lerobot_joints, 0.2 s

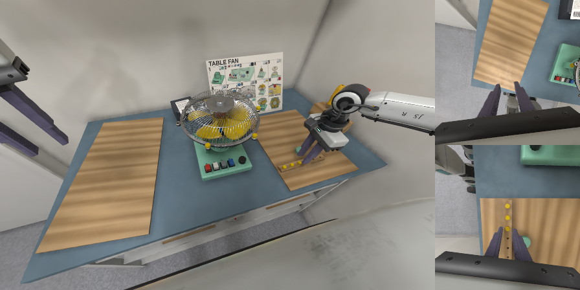R joints 90 84 -103 110 -94 78 -57, 374 -436 66, 0 0 -100, 99 -13 0, 26. L joints 125 52 -102 103 114 -101 -109, 420 260 314, 0 0 -100, 35 -94 0, 39. Torso joints 388. Base. Head -15 50. Camera 144 -21 533, 62 -17 -76, -27 -96 0
{"right_j1.pos": 90.3, "right_j2.pos": 84.1, "right_j3.pos": -103.0, "right_j4.pos": 109.5, "right_j5.pos": -94.1, "right_j6.pos": 77.9, "right_j7.pos": -56.9, "right_grip.pos": 21, "left_j1.pos": 125.3, "left_j2.pos": 52.4, "left_j3.pos": -102.2, "left_j4.pos": 102.8, "left_j5.pos": 114.3, "left_j6.pos": -100.9, "left_j7.pos": -109.3, "left_grip.pos": 30, "t1.pos": 388.4, "forward.pos": 0.0, "left.pos": 0.0, "turn_left.pos": 0.0, "pan.pos": -15.5, "tilt.pos": 49.8}

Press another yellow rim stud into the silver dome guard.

{"right_j1.pos": 90.3, "right_j2.pos": 84.2, "right_j3.pos": -103.0, "right_j4.pos": 109.8, "right_j5.pos": -94.3, "right_j6.pos": 77.8, "right_j7.pos": -56.5, "right_grip.pos": 21, "left_j1.pos": 125.3, "left_j2.pos": 52.3, "left_j3.pos": -102.2, "left_j4.pos": 102.7, "left_j5.pos": 114.3, "left_j6.pos": -100.9, "left_j7.pos": -109.3, "left_grip.pos": 30, "t1.pos": 388.4, "forward.pos": 0.0, "left.pos": 0.0, "turn_left.pos": 0.0, "pan.pos": -15.4, "tilt.pos": 49.7}
